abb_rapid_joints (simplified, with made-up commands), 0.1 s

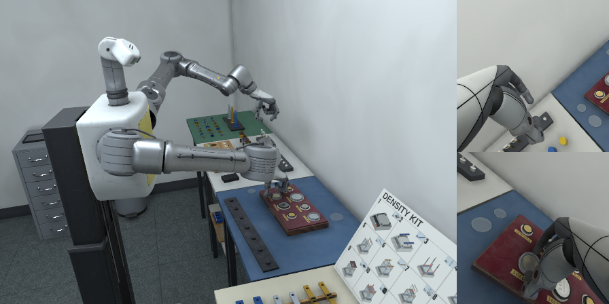R joints 79 9 -86 77 -139 64 -96, 580 188 41, 1 4 -100, 97 25 2, 20, tips 16 25 122, 17 75 124, 7 48 72, -11 45 64. L joints 63 98 -68 129 64 -53 59, 580 410 293, 0 0 -100, -100 2 0, 14, tips 16 -29 123, 18 -72 124, 7 -47 80, -11 -44 71. Torso joints 776. Base. Camera 335 -1167 851, 4 91 -40, 100 -7 -6
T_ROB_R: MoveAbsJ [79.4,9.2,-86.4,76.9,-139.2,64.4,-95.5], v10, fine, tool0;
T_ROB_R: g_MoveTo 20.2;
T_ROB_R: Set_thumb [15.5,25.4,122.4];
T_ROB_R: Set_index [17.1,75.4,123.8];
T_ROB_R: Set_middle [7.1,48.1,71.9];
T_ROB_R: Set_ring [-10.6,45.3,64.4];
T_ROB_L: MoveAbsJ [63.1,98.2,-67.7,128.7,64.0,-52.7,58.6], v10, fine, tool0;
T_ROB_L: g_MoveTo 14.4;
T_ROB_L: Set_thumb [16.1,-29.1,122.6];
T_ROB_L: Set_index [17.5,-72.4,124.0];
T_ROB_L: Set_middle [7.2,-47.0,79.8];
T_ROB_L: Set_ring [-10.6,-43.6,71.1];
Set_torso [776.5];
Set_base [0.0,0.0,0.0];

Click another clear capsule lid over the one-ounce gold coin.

T_ROB_R: MoveAbsJ [79.4,9.1,-86.4,76.8,-139.2,64.5,-95.5], v10, fine, tool0;
T_ROB_R: g_MoveTo 5.4;
T_ROB_R: Set_thumb [15.5,27.9,121.9];
T_ROB_R: Set_index [17.6,71.9,122.8];
T_ROB_R: Set_middle [7.1,48.1,72.0];
T_ROB_R: Set_ring [-10.6,45.2,63.6];
T_ROB_L: MoveAbsJ [63.1,98.1,-67.7,128.7,64.0,-52.7,58.6], v10, fine, tool0;
T_ROB_L: g_MoveTo 14.5;
T_ROB_L: Set_thumb [16.4,-29.9,122.5];
T_ROB_L: Set_index [17.3,-72.3,124.0];
T_ROB_L: Set_middle [7.2,-47.1,79.9];
T_ROB_L: Set_ring [-10.6,-43.6,71.2];
Set_base [-0.1,0.0,0.0];
